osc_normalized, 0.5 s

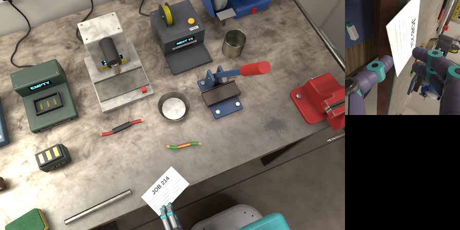R 306 235 26, 88 -9 -47, 48 21 85, 20, tips 0 -17 122, 10 17 123, -10 17 123. Camera 260 242 880, 34 -14 -93, -38 -92 0

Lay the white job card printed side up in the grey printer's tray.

[0.169, 0.042, -0.102, 0.000, 0.000, 0.000, 0.53, 0.000, 0.000, 0.000, 0.000, 0.007, 0.002, 0.000, 0.007, 0.002]
